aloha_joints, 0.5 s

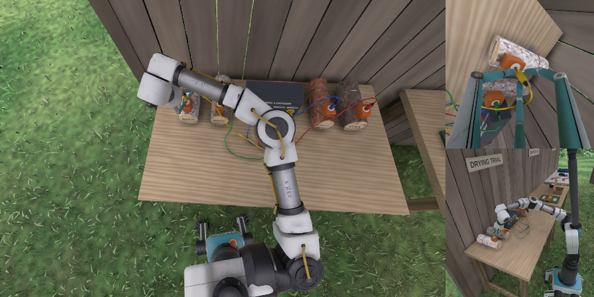R joints 128 2 -99 60 -97 88 -109, 762 82 166, 51 -18 -84, 82 -20 54, 26, tips 0 -19 200, 16 10 199, -18 10 200. Torso joints 177. Base. Camera 242 -11 846, 35 -5 -93, -15 -99 0
[2.239, 0.028, -1.721, 1.048, -1.691, 1.534, -1.899, 0.15, 0.000, -0.019, 0.200, 0.016, 0.010, 0.199, -0.018, 0.010, 0.200, 0.177, 0.000, 0.000, 0.000]

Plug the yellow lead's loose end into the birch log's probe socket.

[2.204, -0.015, -1.669, 0.814, -1.588, 1.606, -1.990, 0.15, 0.000, -0.020, 0.199, 0.017, 0.010, 0.199, -0.017, 0.010, 0.199, 0.177, 0.000, 0.000, 0.000]
